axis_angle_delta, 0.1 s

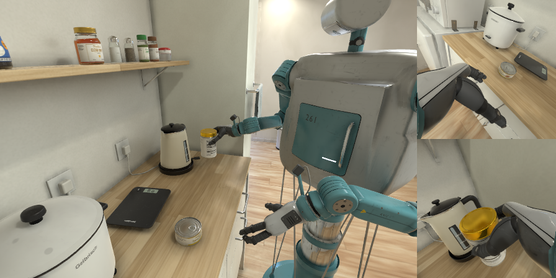R 289 -463 154, 83 -20 -52, -23 -97 0, 70, tips 14 5 124, 21 89 125, 4 91 125. L 387 28 93, 4 -80 -60, -93 -25 28, 96, tips 15 12 123, 21 -106 124, 4 -106 125. Camera 723 397 533, -42 -83 -36, -89 46 -2

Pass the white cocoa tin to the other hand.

right position: 3.2 4.5 0.1; rotation: 0.01 0.00 1.00 8.6; gripper: 5.5; thumb: 0.3 4.0 -0.7; index: -0.1 -2.8 -0.3; middle: 0.1 -1.6 -0.2
left position: 2.5 -1.0 2.3; rotation: -0.34 -0.46 -0.82 4.4
